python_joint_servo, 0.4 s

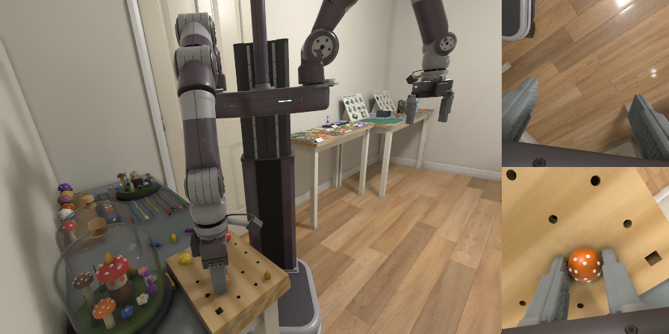R joints -11 72 42 36 0 29 87, 499 -104 813, 0 0 -100, 97 23 0, 36. L joints 89 25 29 102 0 24 -89, 68 547 1057, 0 0 -100, 0 100 0, 94. Torso joints 880. Base. Camera 879 25 1199, -94 -10 -32, -8 99 -8
right.servo_j([-0.188, 1.258, 0.740, 0.626, 0.005, 0.515, 1.524])
right.gripper.move(0.036)
left.servo_j([1.550, 0.428, 0.508, 1.783, 0.000, 0.424, -1.550])
left.gripper.move(0.094)
torso.move(0.880)
base.move(0.000, 0.000, 0.000)

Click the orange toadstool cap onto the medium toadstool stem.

right.servo_j([-0.188, 1.258, 0.739, 0.626, 0.004, 0.516, 1.526])
right.gripper.move(0.001)
